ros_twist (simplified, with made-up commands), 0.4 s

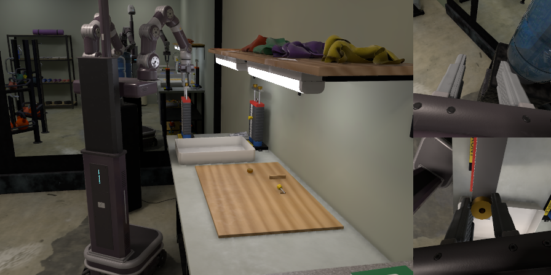R 379 -279 385, -1 0 -100, 74 -68 0, 28. L 460 422 487, 23 85 -48, 96 -27 -2, 46. Base. Camera -1770 -1242 662, 90 34 -26, 36 -93 0

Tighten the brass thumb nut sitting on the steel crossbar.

right_twist: {linear: {x: 0.000, y: 0.000, z: 0.000}, angular: {x: 0.00, y: 0.00, z: -0.01}}
right_gripper: {position: 0.044}
left_twist: {linear: {x: 0.000, y: 0.000, z: 0.000}, angular: {x: 0.00, y: 0.00, z: 0.00}}
left_gripper: {position: 0.046}
cmd_vel: {linear: {x: 0.000, y: 0.000}, angular: {z: 0.000}}
